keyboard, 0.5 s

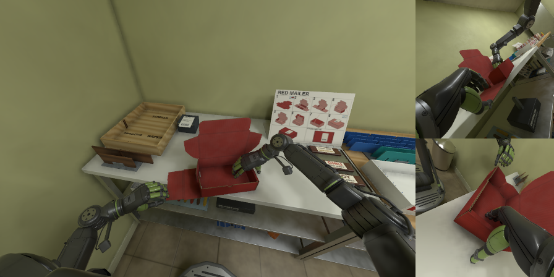R 188 561 389, 3 99 14, -99 5 -14, 96, tips 15 -12 123, 21 105 125, 4 106 125, -13 107 121, -27 101 104. L -179 547 261, 68 65 36, -57 76 -31, 30, tips 15 -24 125, 21 -69 125, 4 -69 125, -13 -70 122, -27 -72 109. Base. Camera 580, 0 66 75, 100 0 0

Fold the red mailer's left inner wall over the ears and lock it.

R> middle 0 1 0 L> d32 f13 w20
